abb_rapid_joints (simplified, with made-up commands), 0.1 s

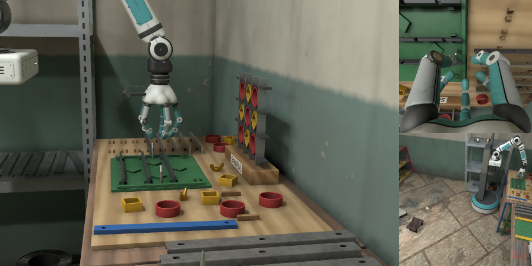R joints 2 40 112 -1 29 -38, 539 -20 94, -1 -1 -100, 80 59 -2, 48, tips 0 -32 146, 31 -10 147, 19 26 147, -19 26 146, -30 -10 146. Torso joints 791. Base. Camera 400 -1490 414, 17 96 -21, 98 -17 1
MoveAbsJ [2.2,39.8,111.9,-1.0,29.0,-37.8], v10, fine, tool0;
g_MoveTo 48.1;
Set_thumb [0.0,-32.2,146.5];
Set_index [30.9,-10.0,146.7];
Set_middle [18.9,25.8,146.5];
Set_ring [-18.8,25.8,146.3];
Set_little [-30.3,-10.2,146.4];
Set_torso [790.8];
Set_base [0.0,0.0,0.0];

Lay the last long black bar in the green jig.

MoveAbsJ [-3.7,39.5,112.8,0.0,28.3,-32.8], v300, fine, tool0;
g_MoveTo 47.9;
Set_thumb [0.0,-32.1,145.7];
Set_index [31.1,-10.1,146.7];
Set_middle [18.9,25.7,146.6];
Set_ring [-19.1,25.9,146.3];
Set_little [-30.7,-10.2,146.3];
Set_base [0.0,-0.1,0.0];
